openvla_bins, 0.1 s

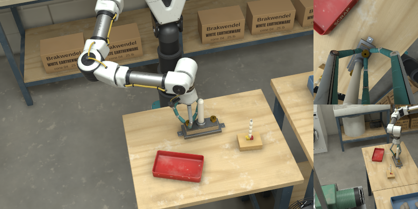R 132 73 1905, 9 68 73, -15 -72 68, 30, tips 0 -21 199, 18 11 200, -18 11 199. Camera 1519, -8 -68 -73

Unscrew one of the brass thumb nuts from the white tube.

128 128 128 128 126 126 32 128 129 128 128 128 128 128 128 128
